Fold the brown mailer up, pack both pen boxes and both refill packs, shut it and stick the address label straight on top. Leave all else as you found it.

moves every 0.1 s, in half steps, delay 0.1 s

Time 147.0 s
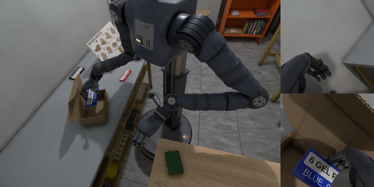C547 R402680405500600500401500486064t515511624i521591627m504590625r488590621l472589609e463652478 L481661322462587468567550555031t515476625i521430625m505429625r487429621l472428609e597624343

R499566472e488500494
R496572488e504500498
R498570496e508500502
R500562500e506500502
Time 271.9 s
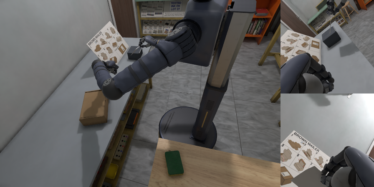C547 R479659517427557537449418525000t515542624i521554625m504553625r488550621l472551609e606664488 L435672457504598520480521404000t515459624i521449626m504450625r487449622l472447609e460613356

R433492433500512500500e422516507
R435492435498512500500e416514510
R435492435498512500500e410510512
R433492435500512500500e404504512
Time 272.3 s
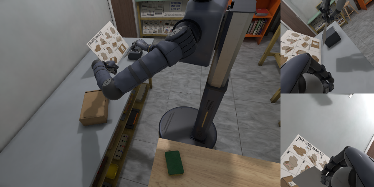C547 R465658502431557544452418531000t515542624i521554625m504553625r488550621l472551609e588667489 L435672457504598520480521404000t515459624i521449626m504450625r487449622l472447609e460613356

R437492437500512500500e402498508
R461494459e436496505
R486498486e478498502
Re498500502
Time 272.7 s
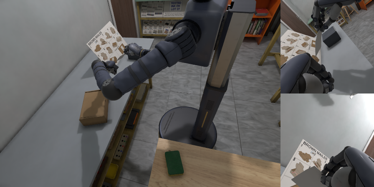C547 R456657494433557548454418533000t515542624i521554625m504553625r488550621l472551609e574667490 L435672457504598520480521404000t515459624i521449626m504450625r487449622l472447609e460613356

hold
hold
hold
hold
